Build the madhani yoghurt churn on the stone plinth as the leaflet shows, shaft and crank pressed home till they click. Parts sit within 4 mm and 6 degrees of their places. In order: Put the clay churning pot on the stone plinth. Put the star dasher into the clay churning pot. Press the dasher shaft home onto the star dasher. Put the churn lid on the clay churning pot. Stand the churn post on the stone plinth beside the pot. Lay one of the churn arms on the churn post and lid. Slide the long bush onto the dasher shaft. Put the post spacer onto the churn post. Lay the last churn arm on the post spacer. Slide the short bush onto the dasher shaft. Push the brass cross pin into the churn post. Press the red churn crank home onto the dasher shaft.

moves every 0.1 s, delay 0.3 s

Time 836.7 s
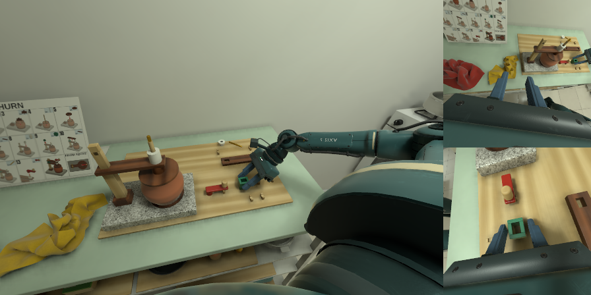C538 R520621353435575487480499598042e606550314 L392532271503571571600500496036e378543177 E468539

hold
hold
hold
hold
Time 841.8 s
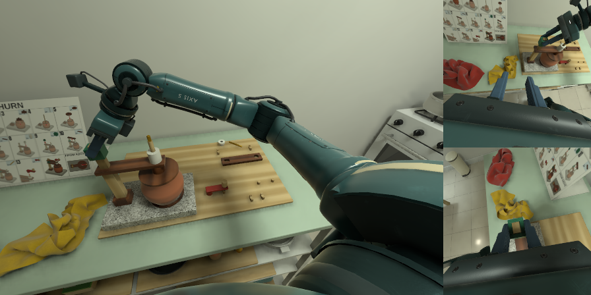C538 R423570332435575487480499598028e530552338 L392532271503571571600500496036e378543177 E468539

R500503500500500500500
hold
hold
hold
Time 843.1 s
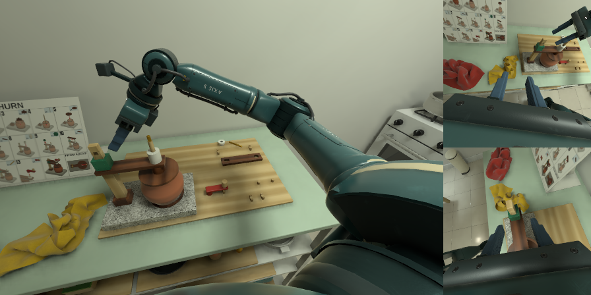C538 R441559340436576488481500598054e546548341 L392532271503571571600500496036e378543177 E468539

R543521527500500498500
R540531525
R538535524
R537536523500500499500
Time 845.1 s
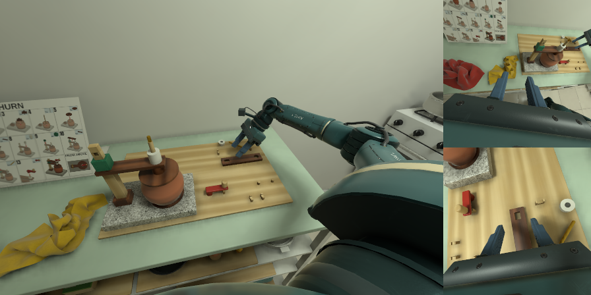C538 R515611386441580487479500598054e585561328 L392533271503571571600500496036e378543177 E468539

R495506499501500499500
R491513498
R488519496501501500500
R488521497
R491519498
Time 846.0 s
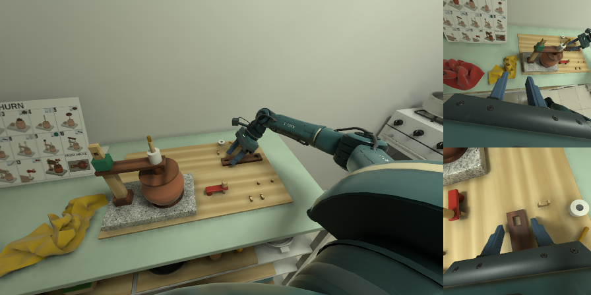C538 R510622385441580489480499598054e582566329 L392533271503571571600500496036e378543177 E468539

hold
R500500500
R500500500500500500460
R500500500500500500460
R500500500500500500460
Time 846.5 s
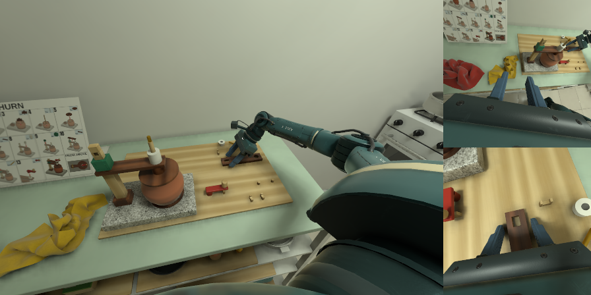C538 R509624385441580489480499598054e581567329 L392533271503571571600500496036e378543177 E468539

R500500500500500500460
hold
hold
hold
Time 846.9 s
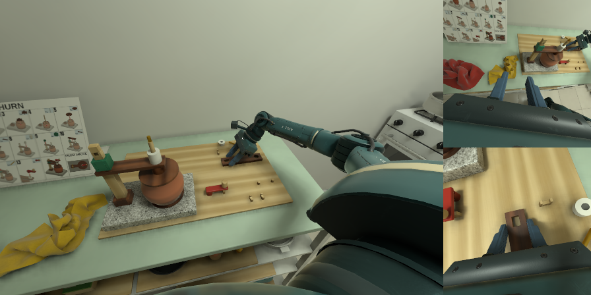C538 R509624385441580489480499598039e581567329 L392533271503571571600500496036e378543177 E468539

hold
R500487500
R498473499
R488462492
R476459483
R470458479
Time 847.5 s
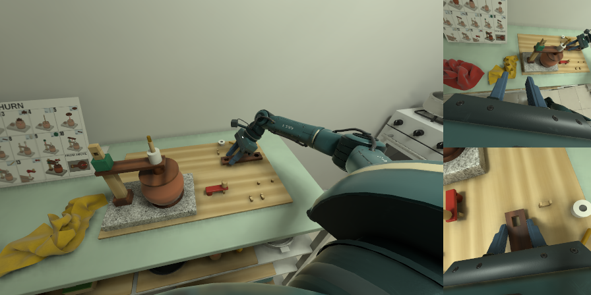C538 R509618385441580489480499598039e582565329 L392533271503571571600500496036e378543176 E468539

R468459478e498486506
R468459478
R468459478
R468459478
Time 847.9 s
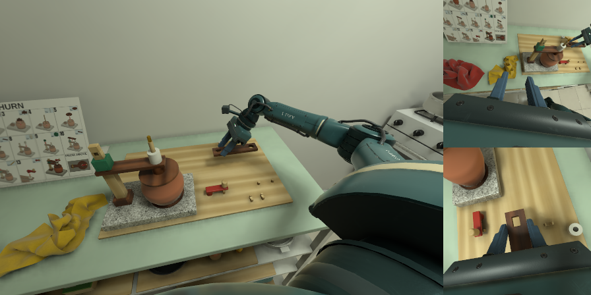C538 R497601377442580489481499598039e583559330 L392533271503571571600500496036e378543177 E468539

R468459478
R468459478
R468460478
R468460478
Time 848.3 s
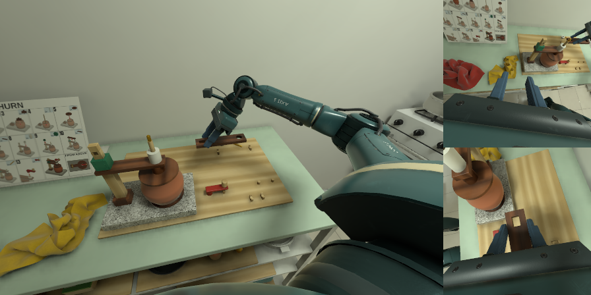C538 R484583367441580489480499598039e578554334 L392532271503571571600500496036e377543177 E468539

R468460478500499500500
R467461478
R466463477
R463470474
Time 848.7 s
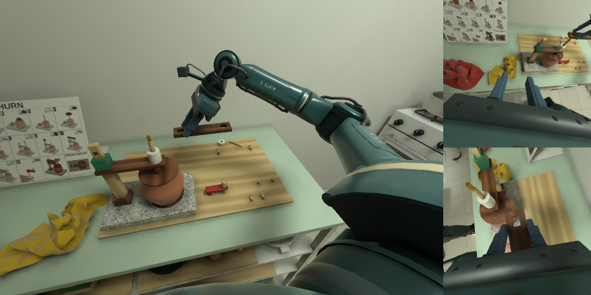C538 R470566358442580489480499598039e567550338 L392532271503571571600500496036e377543177 E468539

R459478471
R457489470
R457498470
R465505476
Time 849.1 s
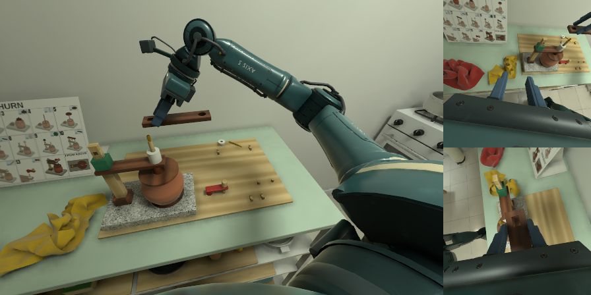C538 R454553347442581489480499598039e552543341 L392532271503571571600500496036e377543177 E468539

R475506482
R487505491
R496502497
hold
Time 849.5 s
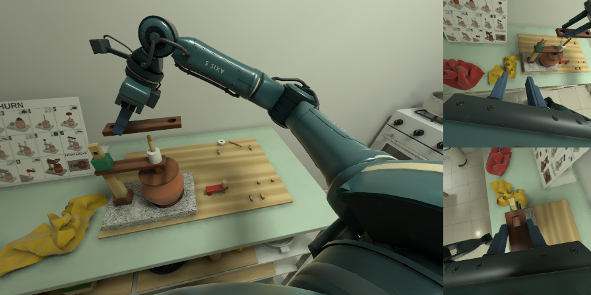C538 R439554336442581489480499598039e539542341 L392532271503571571600500496036e378543177 E468539

hold
R493500499499500500500
R485501497
R478502496500501500500
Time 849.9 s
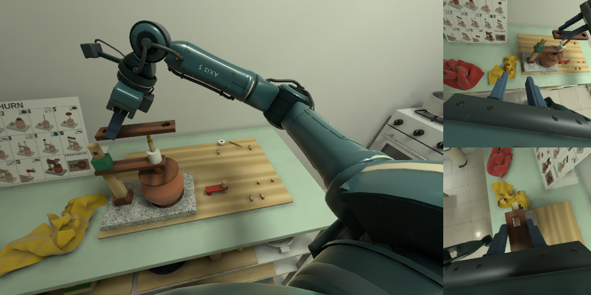C538 R438554335442580489480499598039e538543341 L392532271503571571600500496036e377543177 E468539

R476502496
R481504496
R488506497
R495508500
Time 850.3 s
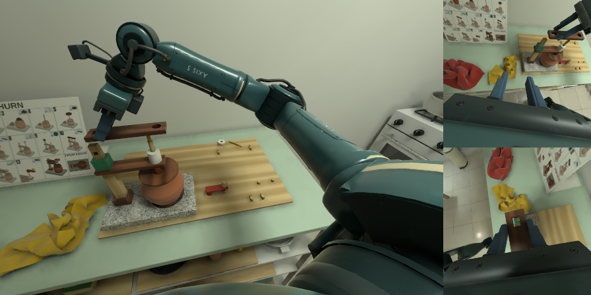C538 R430555334442580489480500598039e531542340 L392532271503571571600500496036e378543177 E468539

R499508500
R500508500
R500507500
R500507500
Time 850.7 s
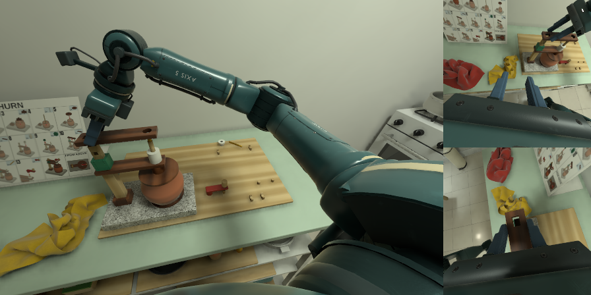C538 R427558333441580489481500598039e528543339 L392532271503571571600500496036e377543177 E468539

R500506500
R500504500
hold
hold
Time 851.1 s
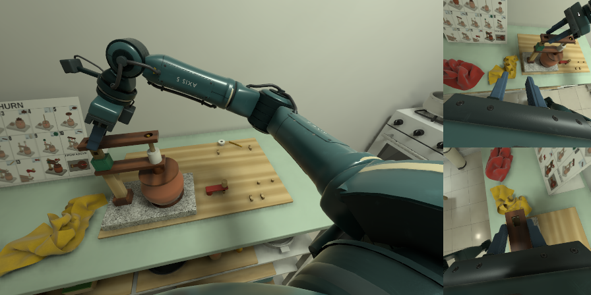C538 R427561333441580489481500598039e529545339 L392532271503571571600500496036e377543177 E468539

hold
R501510500
R501519500
R500521500
R500517500500500500515
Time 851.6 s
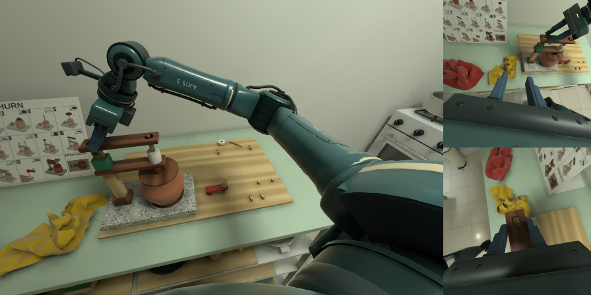C538 R427561333441580489481499598039e529546339 L392532271503571571600500496036e377543177 E468539

R500510500
hold
hold
hold
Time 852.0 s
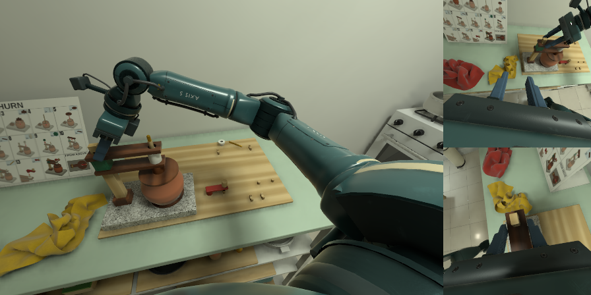C538 R427570333441580489481499598050e530549339 L392532271503571571600500496036e378543177 E468539

hold
R500486500
R502474503500501500492
R514474515500508501500
R529483530501516502500
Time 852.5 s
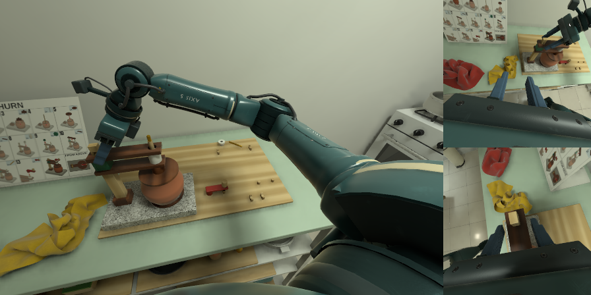C538 R427568333441580489481500598054e530548339 L392532271503571571600500496036e377543177 E468539

R541495543502522503500
R546505548502524503500
R546517548501525503500
R545525546502524503500
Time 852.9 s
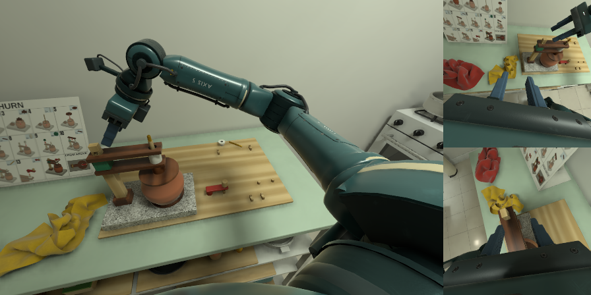C538 R437560345438578502501498600054e541545341 L392532271503571571600500496036e377543177 E468539

R544531544502523503500
R543534542502522503500
R542536542501522503500e536510489
R542536542501522503500
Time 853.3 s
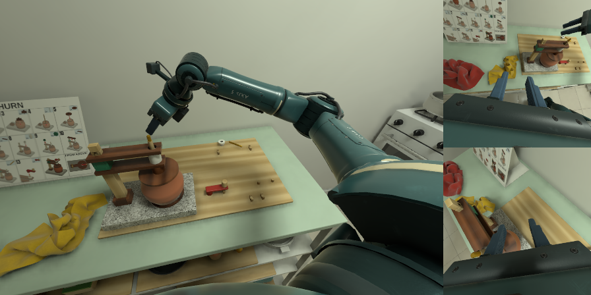C538 R457570365439575526536497593046e561550340 L392532271503571571600500496036e378543177 E468539

R543536542502522502500
R543537541502522502500
R543536541502522503500
R544536541502522503500
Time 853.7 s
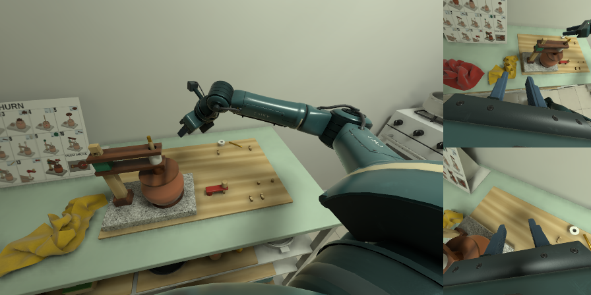C538 R475586383448572546564497577046e575555335 L392533271503571571600500496036e378543177 E468539

R543535539501521502500
R539533536501520502500e504508496
R530527528501516502500
R522519519501511501500
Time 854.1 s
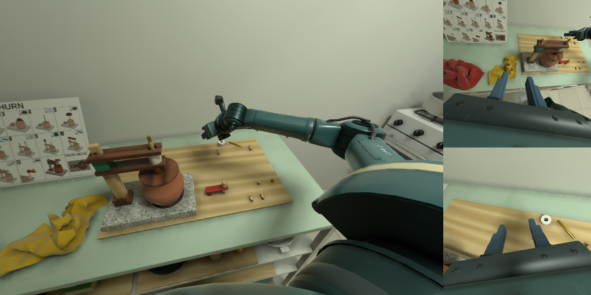C538 R493601400462569562585499553046e581560331 L392533271503571571600500496036e378543177 E468539

R511509510501506501500
hold
hold
hold
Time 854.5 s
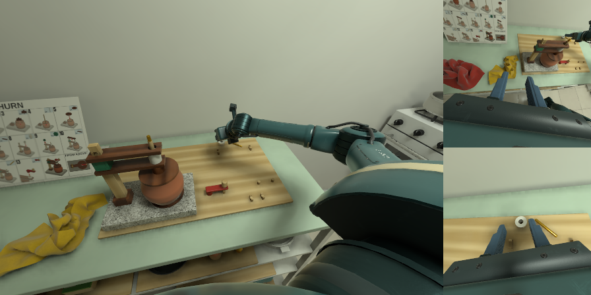C538 R503609409472567569593500537046e581562330 L392532271503571571600500496036e377543177 E468539

R500500500
R500501501
R499505505
R497510509
R496516512500500499500
R495519513
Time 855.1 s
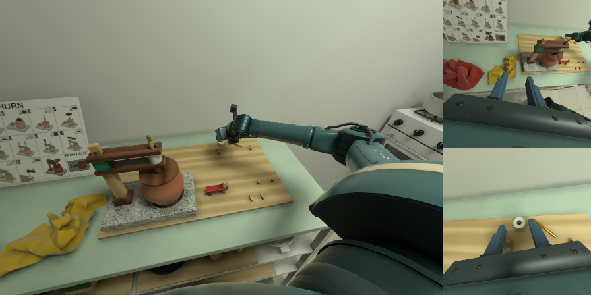C538 R503609409472567569593500537046e580563331 L392532271503571571600500496036e378543177 E468539

R496517510501500500500
R498513506
R499509503
R500505502
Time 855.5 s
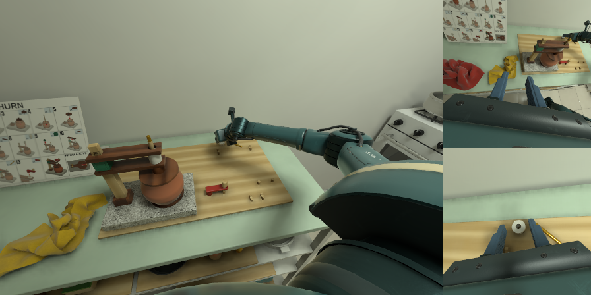C538 R501616415473567569593500537046e575566332 L392532271503571571600500496036e378543177 E468539

R500502501
hold
hold
R500500500500500500460
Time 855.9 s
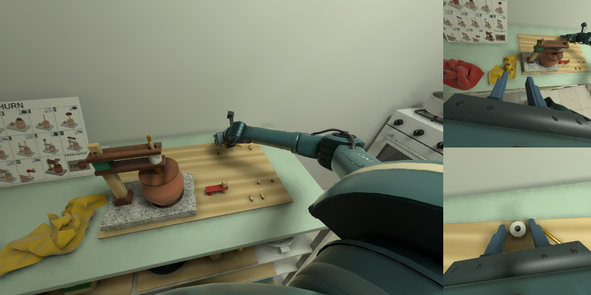C538 R501619416473566569593500537046e573568332 L392532271503571571600500496036e378543177 E468539

R500500500500500500460
R500500500500500500460
R500500500500500500465
hold
hold
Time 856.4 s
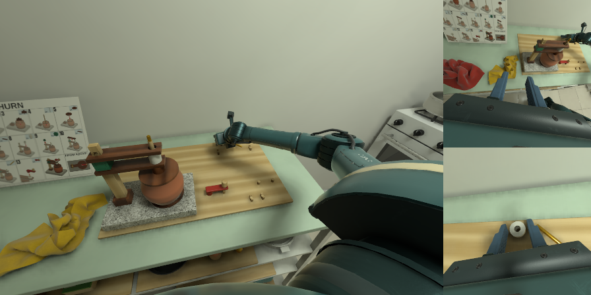C538 R501619416473566569593500537030e573568332 L392532271503571571600500496036e378543177 E468539

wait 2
R500487500
R499472498500499500500
R494462487500495500500
R488459474500490500500
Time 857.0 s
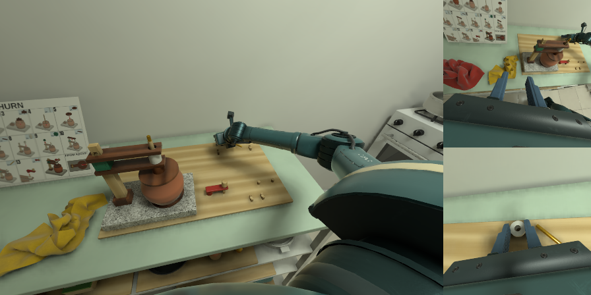C538 R501619416473567569593500537028e574567332 L392532271503571571600500496036e378543177 E468539

R484459465500486500500e519478498
R483460462499484499500e518479497
R483462460499484499500
R482463459499484500500
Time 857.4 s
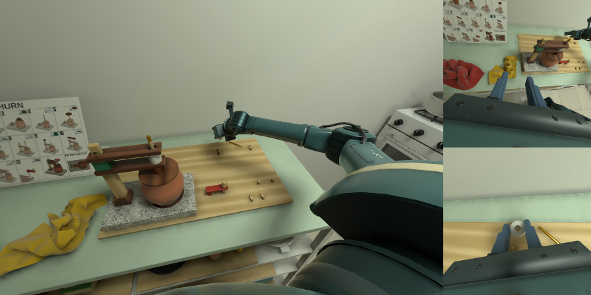C538 R498603409466566567589500546028e581560331 L392532271503571571600500496036e378543177 E468539

R482463458500483500500
R481464458500483500500
R481465457499483500500
R481466456499483500500
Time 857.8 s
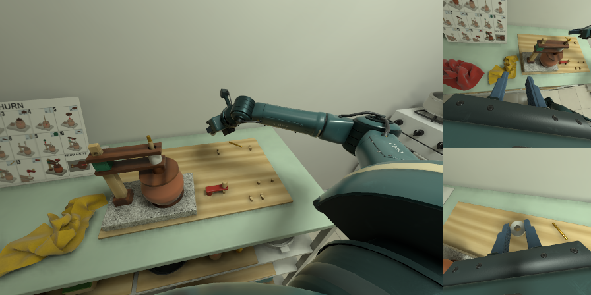C538 R490587391452567557576499565028e586553330 L392532271503571571600500496036e378543177 E468539

R481467455500482500500
R481467454500482500500
R481468453499482500500
R481470453499482500500e492489506
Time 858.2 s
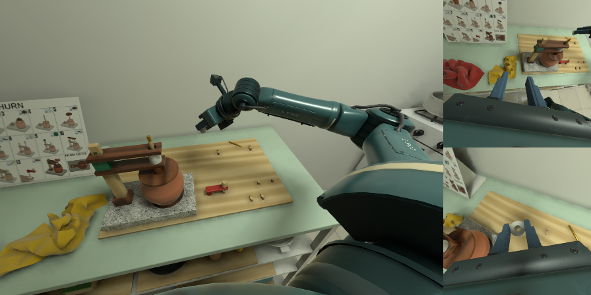C538 R483572373440567543558499582028e587549330 L392532271503571571600500496036e378543177 E468539

R481472453500481500500 Le500499500
R482474454500482500500
R485479461499485500500
R489485472499489500500
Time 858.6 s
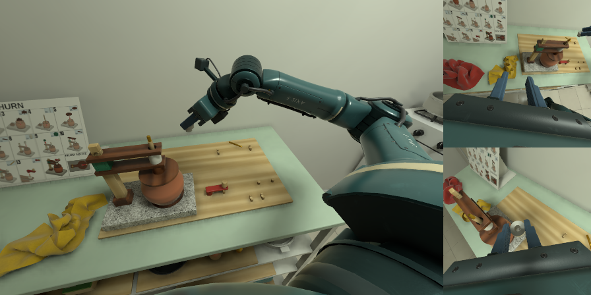C538 R475559353431567526534500594028e583546333 L392533271503571571600500496036e378543176 E468539

R494492485500494500500
hold
hold
hold
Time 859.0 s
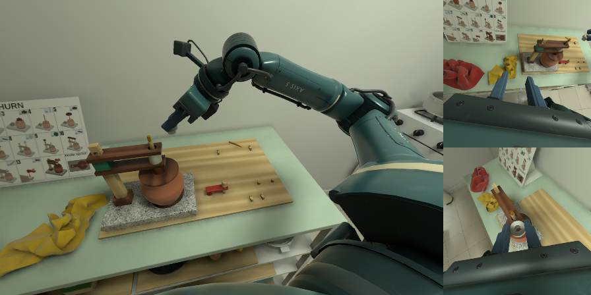C538 R469551338427568511515500599028e578544335 L392532271503571571600500496036e378543177 E468539

hold
R491501501499500498500
R481502503499500495500
R472504504499500493500
R470504504499500492500
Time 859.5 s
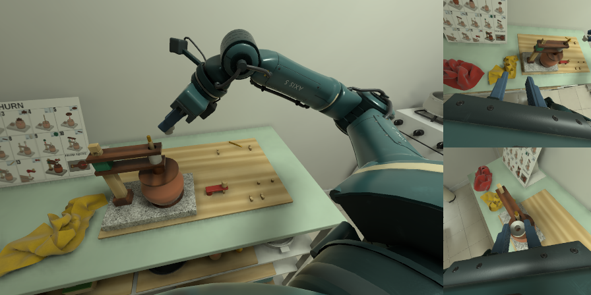C538 R468551338427568511515500599028e576544336 L392532271503571571600500496036e378543177 E468539

R476505502499500494500
R484506502500500496500
R492507501
R498507500
